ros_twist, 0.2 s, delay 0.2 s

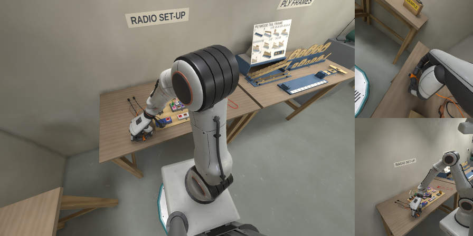R 395 264 12, -4 -1 -100, -15 99 0, 0, tips 25 51 153, 26 82 155, 9 62 92, -14 59 82, -31 58 74. Base. Camera 12 139 714, 57 -15 -81, -25 -97 0

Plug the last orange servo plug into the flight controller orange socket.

twist: {linear: {x: 0.001, y: -0.002, z: 0.056}, angular: {x: 0.00, y: 0.00, z: 0.00}}
gripper: {position: 0.000}
thumb: {thumb_x: 0.001, thumb_y: 0.007, thumb_z: -0.002}
index: {index_x: -0.001, index_y: -0.005, index_z: -0.003}
middle: {middle_x: 0.000, middle_y: 0.000, middle_z: 0.000}
ring: {ring_x: -0.002, ring_y: 0.005, ring_z: -0.006}
little: {little_x: 0.000, little_y: 0.000, little_z: 0.000}
cmd_vel: {linear: {x: 0.000, y: 0.000}, angular: {z: 0.00}}
